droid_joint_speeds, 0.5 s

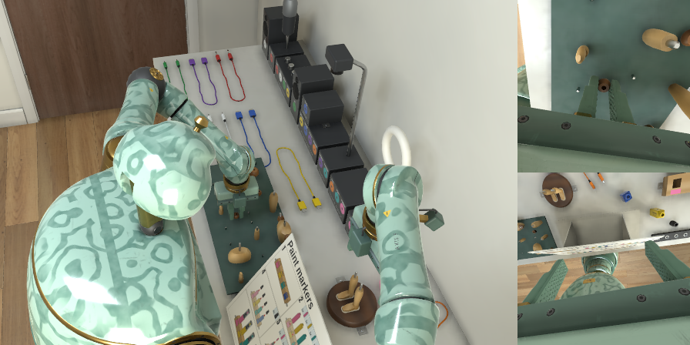R joints 136 33 -101 103 -94 115 -150, 411 -131 455, 0 0 -100, 0 -100 0, 110. L joints 79 76 -113 113 85 -66 -31, 341 391 36, 0 0 -100, 100 -8 0, 16. Torso joints 338. Base. Camera 1 -618 1322, 26 64 -72, 94 -33 4

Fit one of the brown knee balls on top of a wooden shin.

[0.00, 0.00, 0.00, 0.00, 0.00, 0.00, 0.00, 0.00, 0.27, -0.26, 0.17, 0.19, 0.37, -0.52, 0.49, 1.00, 0.000, 0.000, 0.000, 0.000]
